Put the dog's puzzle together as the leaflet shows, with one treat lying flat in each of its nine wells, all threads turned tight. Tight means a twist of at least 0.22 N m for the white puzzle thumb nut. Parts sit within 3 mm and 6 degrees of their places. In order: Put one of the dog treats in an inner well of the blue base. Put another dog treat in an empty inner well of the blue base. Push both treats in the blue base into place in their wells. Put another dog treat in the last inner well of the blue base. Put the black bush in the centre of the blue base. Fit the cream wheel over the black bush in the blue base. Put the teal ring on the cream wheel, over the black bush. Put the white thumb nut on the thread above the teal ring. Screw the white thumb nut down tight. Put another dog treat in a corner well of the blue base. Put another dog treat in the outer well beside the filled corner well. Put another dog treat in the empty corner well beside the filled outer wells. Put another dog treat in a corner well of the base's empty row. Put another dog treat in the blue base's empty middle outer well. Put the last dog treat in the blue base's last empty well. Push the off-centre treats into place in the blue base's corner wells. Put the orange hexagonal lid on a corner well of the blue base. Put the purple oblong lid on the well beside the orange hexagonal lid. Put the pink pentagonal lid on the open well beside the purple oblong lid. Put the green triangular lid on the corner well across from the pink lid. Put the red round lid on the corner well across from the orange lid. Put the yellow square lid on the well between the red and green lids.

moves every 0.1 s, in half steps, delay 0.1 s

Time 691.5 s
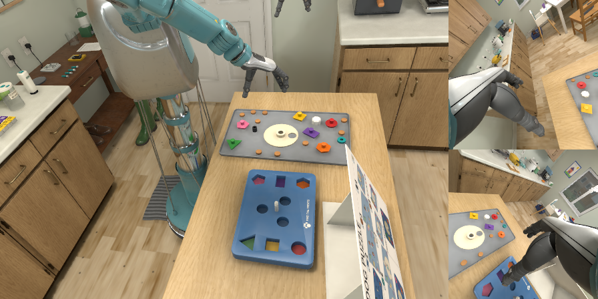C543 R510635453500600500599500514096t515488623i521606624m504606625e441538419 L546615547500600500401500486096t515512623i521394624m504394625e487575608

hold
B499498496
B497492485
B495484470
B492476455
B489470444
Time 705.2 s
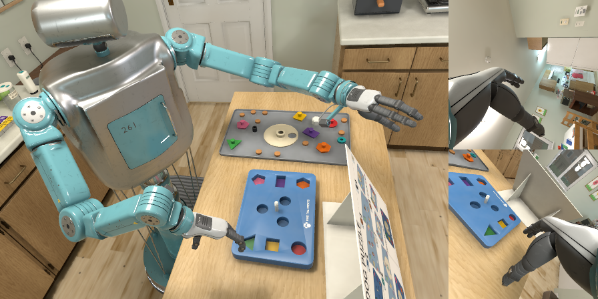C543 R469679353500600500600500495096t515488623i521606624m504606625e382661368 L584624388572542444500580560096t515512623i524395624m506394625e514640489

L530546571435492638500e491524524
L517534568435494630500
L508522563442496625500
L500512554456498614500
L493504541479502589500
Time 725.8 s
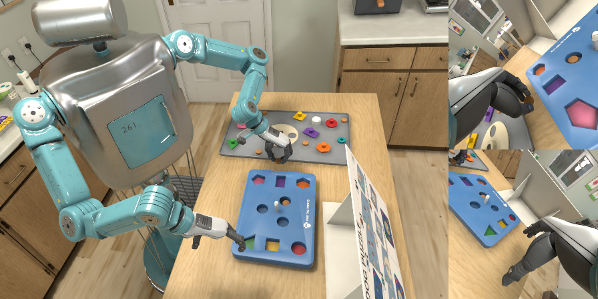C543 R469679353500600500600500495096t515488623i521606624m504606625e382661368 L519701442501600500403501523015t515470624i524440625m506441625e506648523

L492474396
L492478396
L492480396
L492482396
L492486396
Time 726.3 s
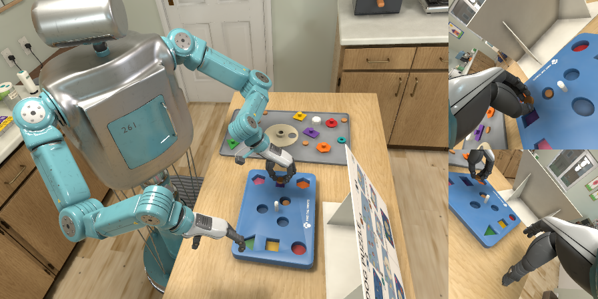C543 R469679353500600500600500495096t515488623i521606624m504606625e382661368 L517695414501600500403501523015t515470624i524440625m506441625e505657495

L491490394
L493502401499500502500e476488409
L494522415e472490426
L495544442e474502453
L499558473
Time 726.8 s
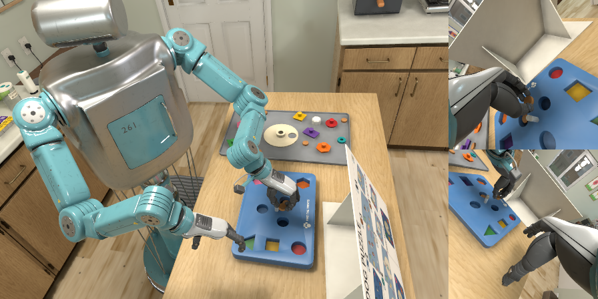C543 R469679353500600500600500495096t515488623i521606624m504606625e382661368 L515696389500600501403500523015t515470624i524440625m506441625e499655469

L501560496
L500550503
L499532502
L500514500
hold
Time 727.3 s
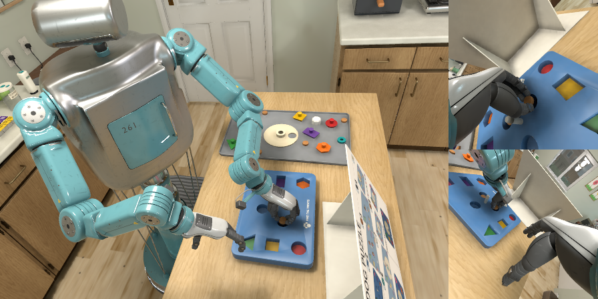C543 R469679353500600500600500495096t515488623i521606624m504606625e382661368 L515708387500600500403500523015t515470624i524440625m506441625e495659467

hold
L502502504
L503504505t500486496i499507498m500507498
hold
hold
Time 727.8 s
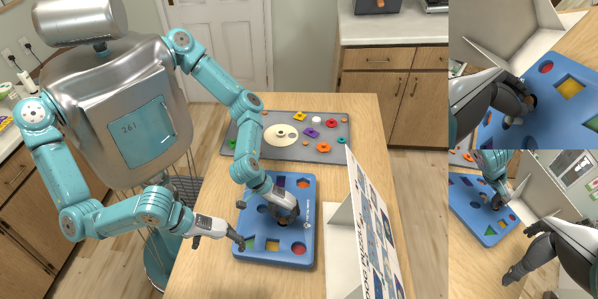C543 R469679353500600500600500495096t515488623i521606624m504606625e382661368 L515709388500600500403500523015t515470624i524440625m507441625e495659467

Lt500493498i499503499m500503499
Lt500499500i500499500m500500499
Lt500501500m500499500
Lt500501500i500498500m500498500
Lt500502500i500498500m500498500
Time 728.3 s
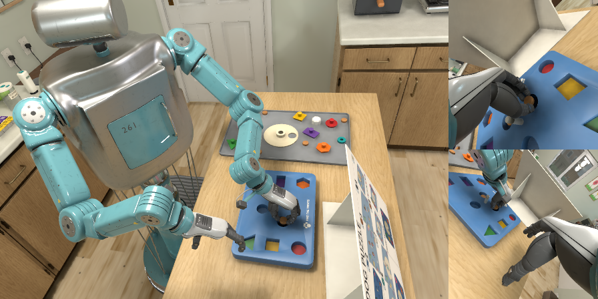C543 R469679353500600500600500495096t515488623i521606624m504606625e382661368 L515708388500600500403500523017t515472625i524438625m507440625e495659467

Lt500503500i500497500m500497500
Lt500508500i500492500m500489500
Lt500509500m499487500
Lt500510500i499493500m499488500
Li499497500m499492499
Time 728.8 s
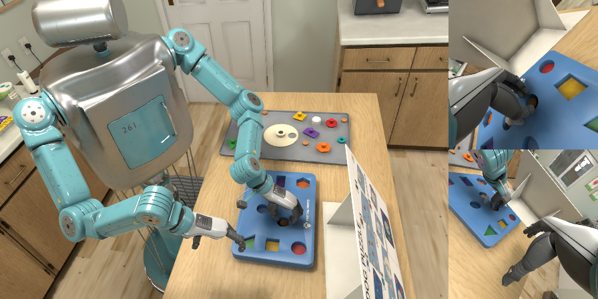C543 R469679353500600500600500495096t515488623i521606624m504606625e382661368 L516708388500600500403500522031t515476624i524431625m506429625e495659467

L498488499t500505500i500499500m500498500
L500460500t499500500i500501500
L500434500t500496500m501503500
L500428500t500495500m501504500
L500446500i500501500m500501500
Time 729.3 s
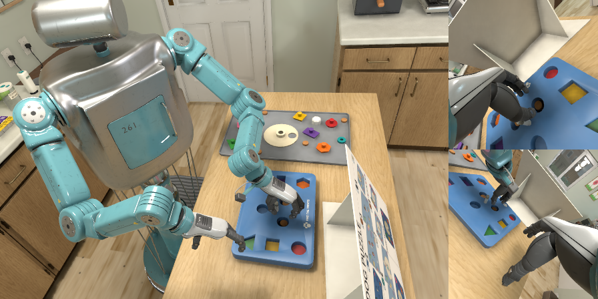C543 R469679353500600500600500495096t515488623i521606624m504606625e382661368 L515699388500600500403500523036t515479624i524430625m506426625e497657467

L501472498t501492498i500504499m500503499
Lt500501500i500499500m499500500
Lt500496500i500501500m500502500
Lt499503501i500498501
Lt500501500m500499500
Lt515495500i501489501m500494502
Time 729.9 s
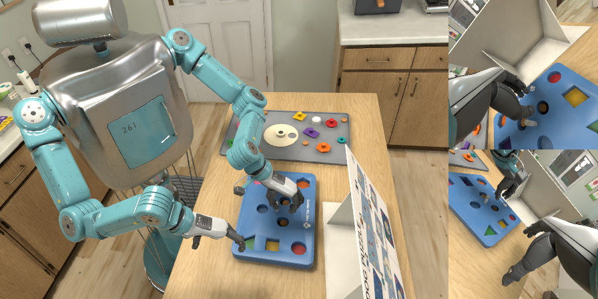C543 R469679353500600500600500495096t515488623i521606624m504606625e382661368 L515694388500600500403500523030t515475624i524431625m506429625e498655466

Lt540476492i502465497m500481504
Lt551455477i503439482m500446497
Lt537441461i502441474m498431482
Lt503439454i501461476m498442476
Lt486458469i500484486m498474483
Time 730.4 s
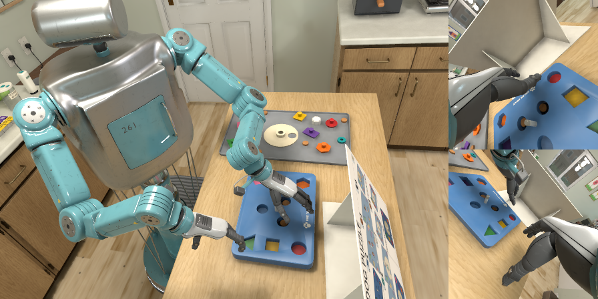C543 R469679353500600500600500495096t515488623i521606624m504606625e382661368 L515694388500600500403500523045t571427597i527367608m506367619e498655466

Lt489481485i500498497m499491492
Lt494496499i500503503m500503502
Lt496508510i501512510m500550520
Lt490515516i502518513m501598499
Lt481521517i503520512m501598459
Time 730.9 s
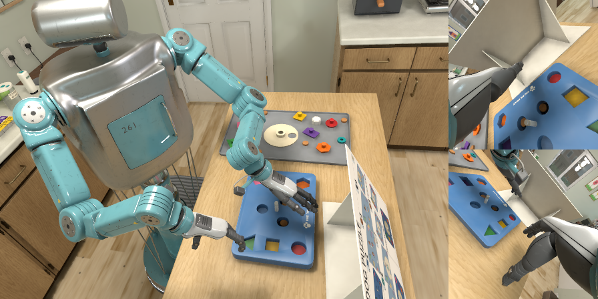C543 R469679353500600500600500495096t515488623i521606624m504606625e382661368 L515694388500600500403500523012t555401581i527369610m504379623e498655466

Lt479515510i502516508m500560441
Lt485510504i501508503m500517459
Lt494503499i500505501
Lt498501498i500499498m500500493
L499500504t499501501i500497498m500499495e506494505
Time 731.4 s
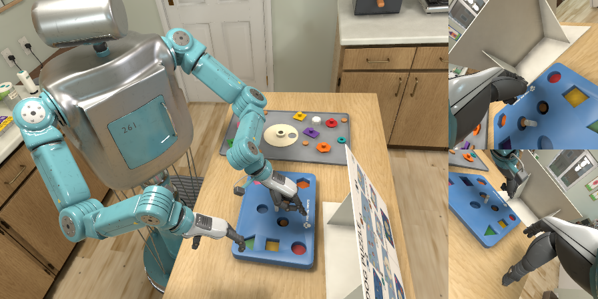C543 R469679353500600500600500495096t515488623i521606624m504606625e382661368 L515694388500600500403500523000t534420594i528394624m505461569e498655466

L492500522t500502501
L484500541t500502501i501496497
L476512561
L473526574i501496497
L470538578i500496497
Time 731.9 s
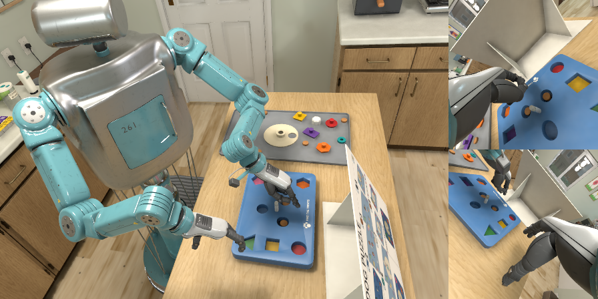C543 R469679353500600500600500495096t515488623i521606624m504606625e382661368 L511695398500600499403501523000t533422595i528394624m505460564e500657474

L471540574i500496497
L479542558i500496497
L487538538i501496497e501508537
L492524519
hold
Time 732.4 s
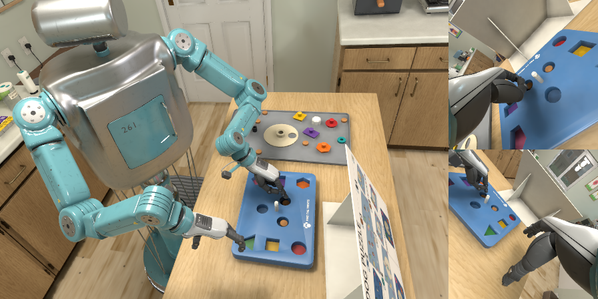C543 R469679353500600500600500495096t515488623i521606624m504606625e382661368 L506706413500600500403501523000t533422595i528394624m505460564e500663489

L500502500
hold
hold
L500520500
L500538500
L500536500
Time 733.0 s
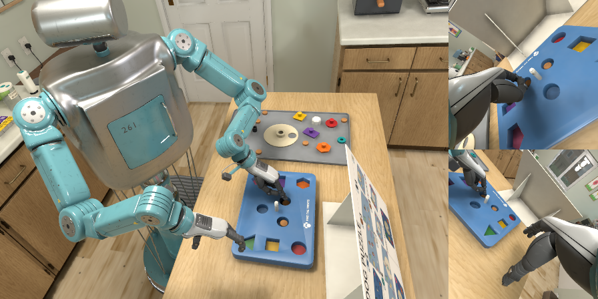C543 R469679353500600500600500495096t515488623i521606624m504606625e382661368 L506709413500600500403500523000t533422595i529394624m505460564e500663490

L500522500
L500510500i500496497
Li500496497
Li500496497
L497506500i501496496
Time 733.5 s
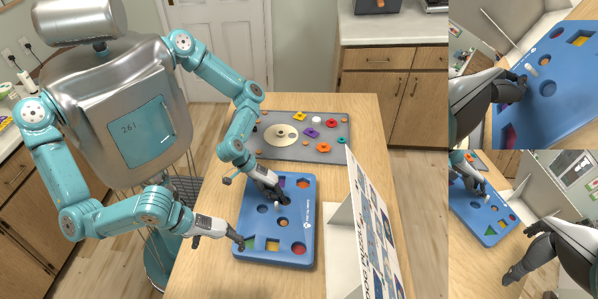C543 R469679353500600500600500495096t515488623i521606624m504606625e382661368 L506712413501600499403501523000t533422595i528393624m505460564e498665491

L496506502
Li501497496
L499500502i500499497
L499492502i500500498
L500476500i500502500
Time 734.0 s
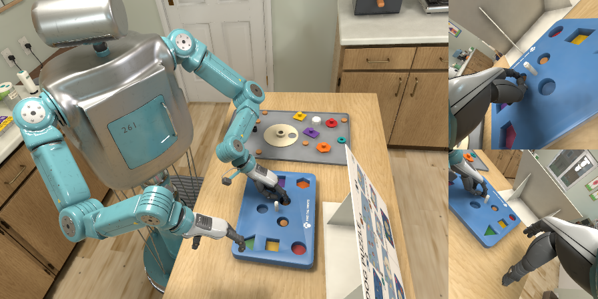C543 R469679353500600500600500495096t515488623i521606624m504606625e382661368 L505713414500600500403500523000t533422595i529389619m505460564e498665491

L500462500i500502502
L500448500i500502503
L500440500i500502502
L500436500e517478488
L500442500i500499500
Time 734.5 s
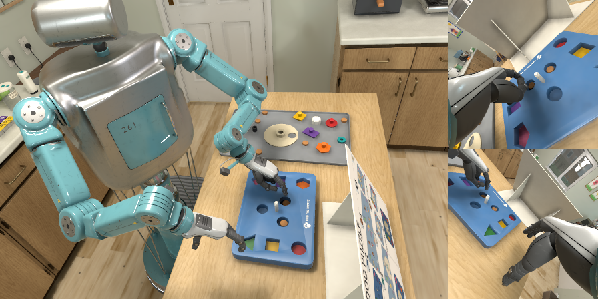C543 R469679353500600500600500495096t515488623i521606624m504606625e382661368 L505700414500600500403500523000t533422595i529391621m505460564e500663490

L500464500
L500486500
L500498500
hold
hold
L503526500
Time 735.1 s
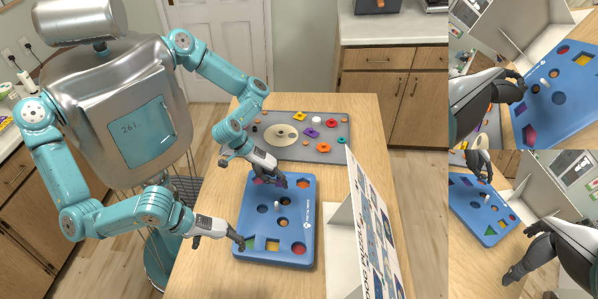C543 R469679353500600500600500495096t515488623i521606624m504606625e382661368 L505694414500600500403500523000t533422595i529390621m505460564e502660488

L504552498
L503564500
L503562500
L503556500
L502546501
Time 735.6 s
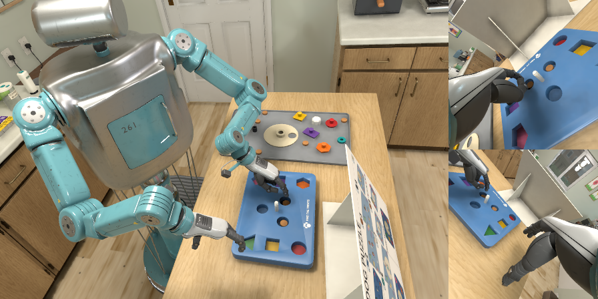C543 R469679353500600500600500495096t515488623i521606624m504606625e382661368 L506706413500600500403500523000t533422595i529390621m505460564e500663490

L500532500
L500520500
L500510500i500501501
L499508502
hold
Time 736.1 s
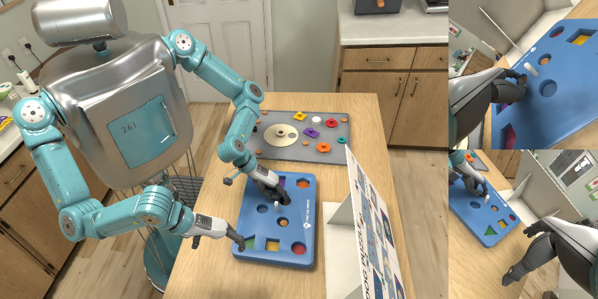C543 R469679353500600500600500495096t515488623i521606624m504606625e382661368 L506713413501600499403501523000t533422595i529388620m505460564e498665491

hold
L497506503i500503501
L495506503i500504501e504496501
L493506505
L493504505i499505502
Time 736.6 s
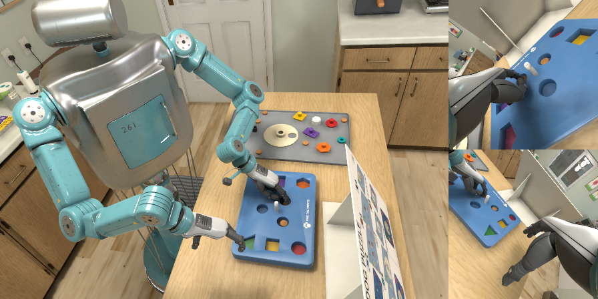C543 R469679353500600500600500495096t515488623i521606624m504606625e382661368 L506713413502600499403502522000t533422595i529387620m505460564e498665491

L493504505
Li499506503
hold
Li499507503
Li499506502
hold
L497506503i499506502
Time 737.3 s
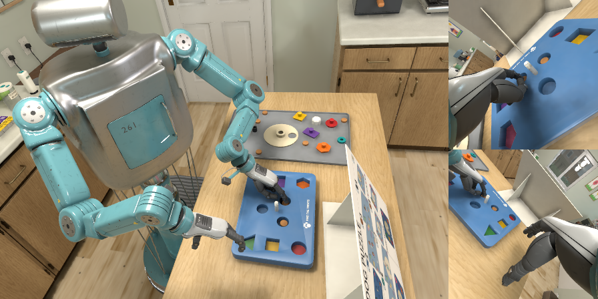C543 R469679353500600500600500495096t515488623i521606624m504606625e382661368 L505713414502600499403502522000t533422595i529389621m505460564e498665491

L496504505i499507502
L496500505
L497488503
L499472502i499505502
L500454500i499501500
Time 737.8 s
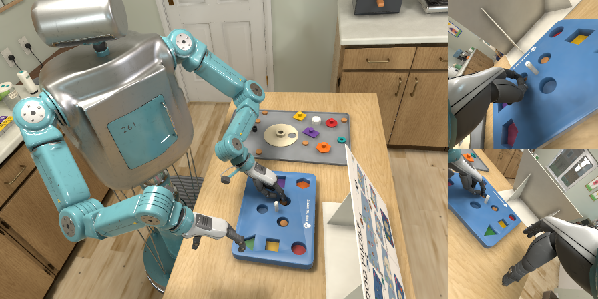C543 R469679353500600500600500495096t515488623i521606624m504606625e382661368 L504711414501600500403501523000t533422595i528395623m505460564e498665492

L500446500i500496499
L493442489502496501500i501495498
L480440471502490501500
L469450446500482500500e483494416
L469474424500474500500i500499500e472488395
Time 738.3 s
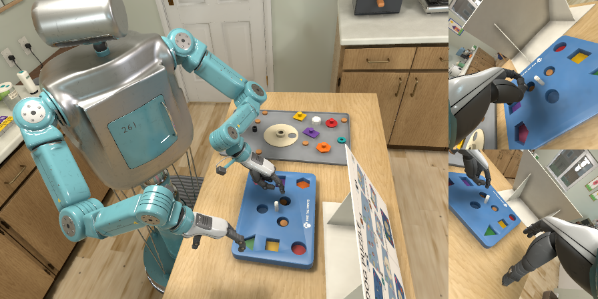C543 R469679353500600500600500495096t515488623i521606624m504606625e382661368 L502697410500600500402500518000t533422595i529391621m505460564e500662486

L480502414500472500500e472478395
L496526419500474500500e468480412
L507542441500480500500
L508550465500490500500
L504542485498496499500
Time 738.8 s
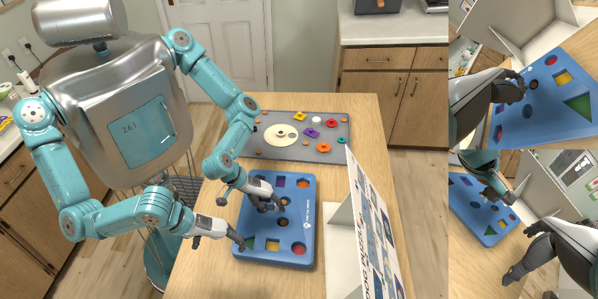C543 R469679353500600500600500495096t515488623i521606624m504606625e382661368 L499701392499600501400500496000t533422595i529390621m505460564e492659462

L503522497
hold
hold
hold
L500526500
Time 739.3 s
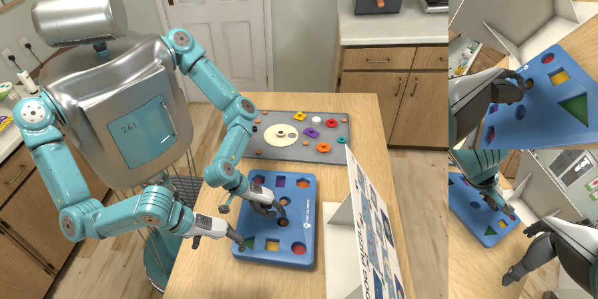C543 R469679353500600500600500495096t515488623i521606624m504606625e382661368 L500705391500600500400500495000t533422595i529390621m505460564e489660461

L500548500
L500542500
L500524500
hold
hold
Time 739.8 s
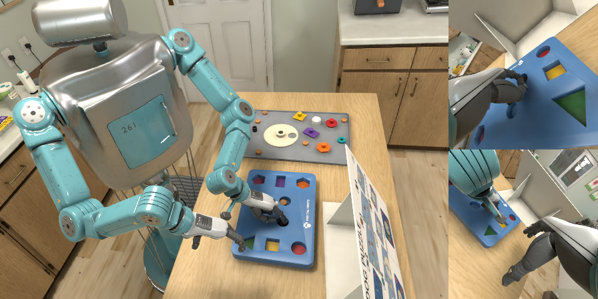C543 R469679353500600500600500495096t515488623i521606624m504606625e382661368 L500713390500600500400500495000t533422595i529390621m505460564e487662461

hold
L499504502
L497504500
L496504499
L496504499i500502501
hold
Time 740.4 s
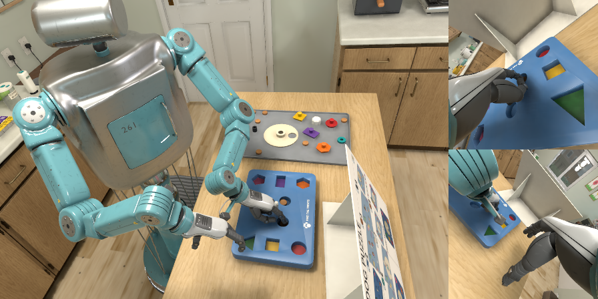C543 R469679353500600500600500495096t515488623i521606624m504606625e382661368 L499713390501600500400501495000t533422595i528388621m505460564e487663461

Li501504501
Li501504501
hold
Li500504501
hold
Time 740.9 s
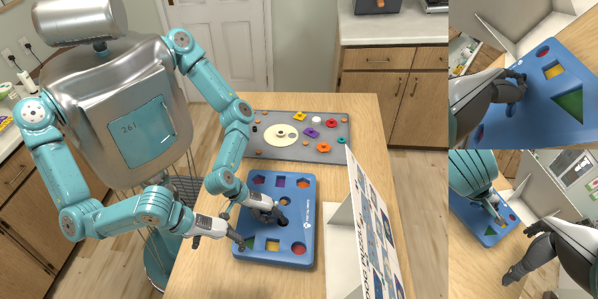C543 R469679353500600500600500495096t515488623i521606624m504606625e382661368 L499713390501600500400501495000t533422595i529389621m505460564e487663461

Li500504502
L499502502i500505502
L497500503
L499496502i499504501
L499480502
L500462500
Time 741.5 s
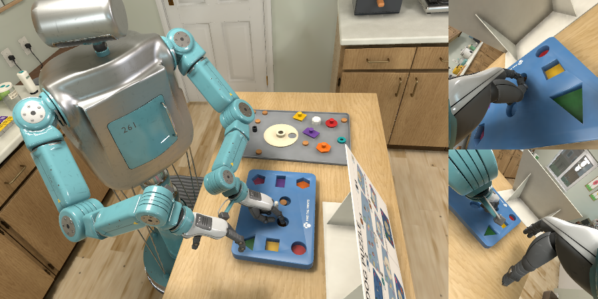C543 R469679353500600500600500495096t515488623i521606624m504606625e382661368 L499712390501600500400501495000t533422595i529392622m505460564e487663461

L500448500i500498500e518480494
L500440500i500497499
L500438500
L500440500
L500462500i500499500
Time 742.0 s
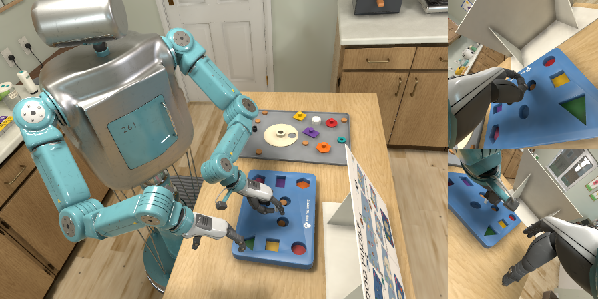C543 R469679353500600500600500495096t515488623i521606624m504606625e382661368 L499699390500600500400500495000t533422595i528391621m505460564e491658460

L501486498
L500498500
hold
hold
L500526500
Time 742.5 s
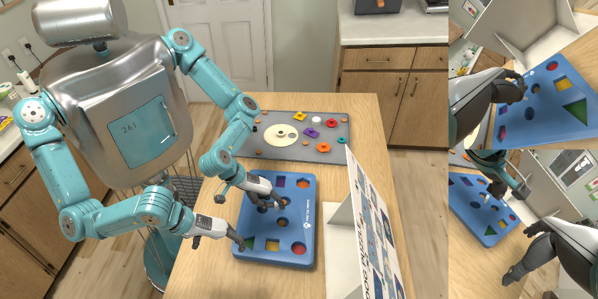C543 R469679353500600500600500495096t515488623i521606624m504606625e382661368 L499694390500600500400500495000t533422595i529390621m505460564e491657459

L497552500
L494564501
L496560499
L497554500
L499546502
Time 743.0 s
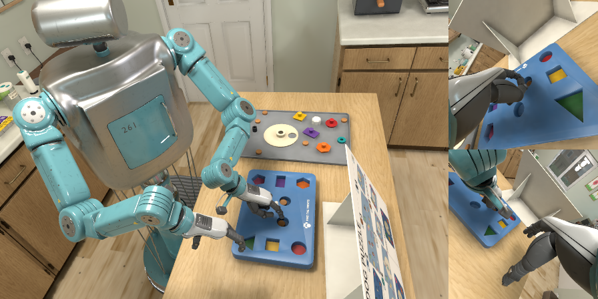C543 R469679353500600500600500495096t515488623i521606624m504606625e382661368 L498707390500600500400500495000t533422595i529390621m505460564e488661461

L500530500e497504500
L500516500
hold
L500504500
hold
hold
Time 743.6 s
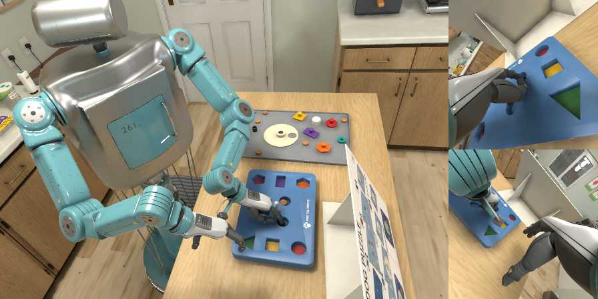C543 R469679353500600500600500495096t515488623i521606624m504606625e382661368 L498713390501600500400501495000t533422595i529390621m505460564e487662461

L503504500
L504502501i501501500
L506502499
L506502499
hold
hold
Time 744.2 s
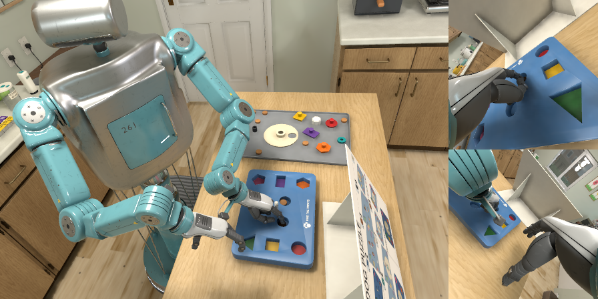C543 R469679353500600500600500495096t515488623i521606624m504606625e382661368 L499713390501600500400501495000t533422595i529390621m505460564e487662461

hold
L502502501
L503502503
hold
L502500501i499500501
L500498500
hold
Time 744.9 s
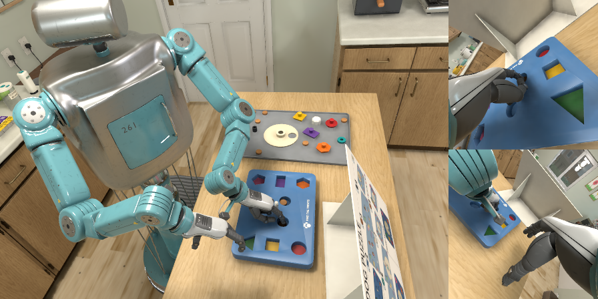C543 R469679353500600500600500495096t515488623i521606624m504606625e382661368 L499713390501600500400501495000t533422595i529390621m505460564e488662461

L500496500i500499500
L500490500
L501476498i500501500
L501460498i500500499
L502446501
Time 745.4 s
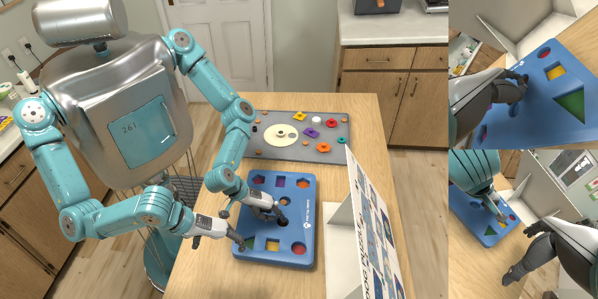C543 R469679353500600500600500495096t515488623i521606624m504606625e382661368 L499710390500600500400500495000t533422595i529389622m505460564e488662461

L506442505i500500499
L531452528
L550470556e545490552
L531496576e540504571
L498518581e523518573
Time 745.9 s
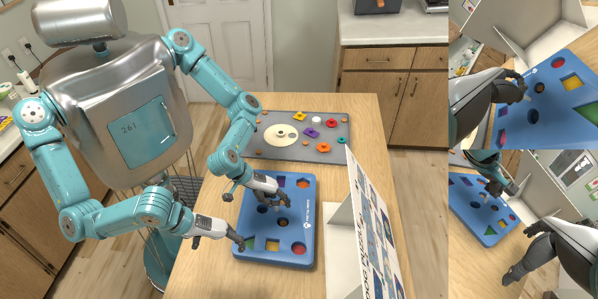C543 R469679353500600500600500495096t515488623i521606624m504606625e382661368 L505697396500600500400500495000t533422595i529390621m505460564e495659466

L481536562
L482542535
L489532514
hold
hold
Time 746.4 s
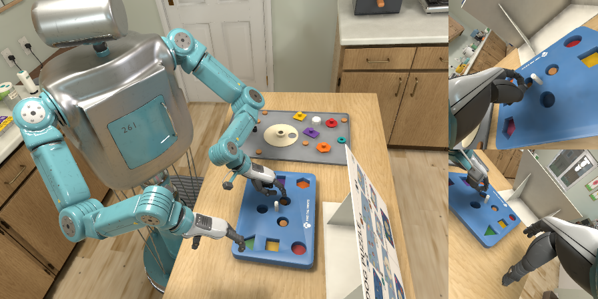C543 R469679353500600500600500495096t515488623i521606624m504606625e382661368 L503705410500600500400500495000t533422595i529390621m505460564e497663479

hold
L502524501
L502546504
L500540503
L500520500
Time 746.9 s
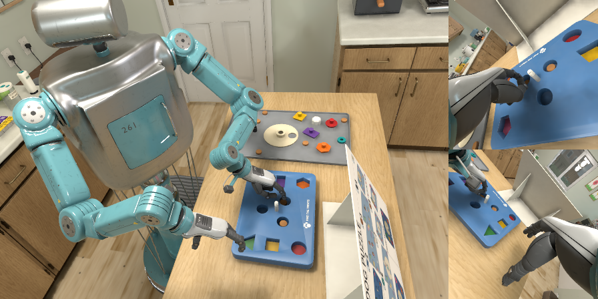C543 R469679353500600500600500495096t515488623i521606624m504606625e382661368 L503710410500600500400500495000t533422595i529390621m505460564e496665480

L500508500
L500506500
Li500500501
hold
Li500502501
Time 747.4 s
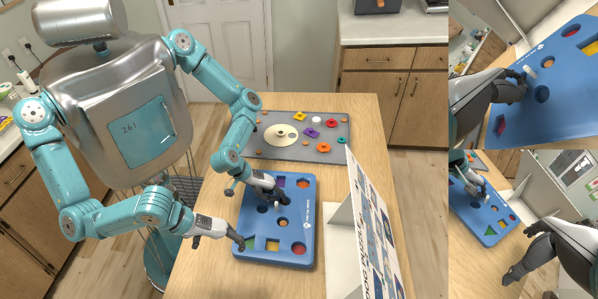C543 R469679353500600500600500495096t515488623i521606624m504606625e382661368 L503713410501600500400501495000t533422595i529390621m505460564e495666480

Li500501501
hold
Li500501501
L503502500i500500499
L505502497i500499500
L507502495i500500499
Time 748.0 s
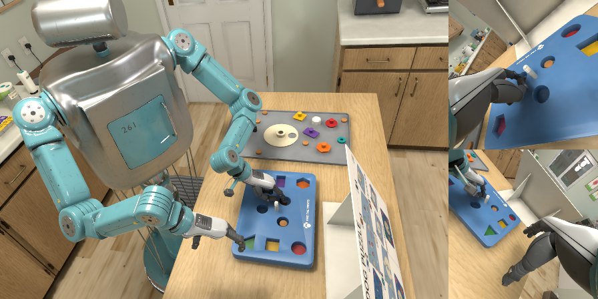C543 R469679353500600500600500495096t515488623i521606624m504606625e382661368 L503713410501600500400501495000t533422595i529390622m505460564e495666480

L505502497i500502500
hold
hold
Li500502501
Li500503501
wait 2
Li500503502
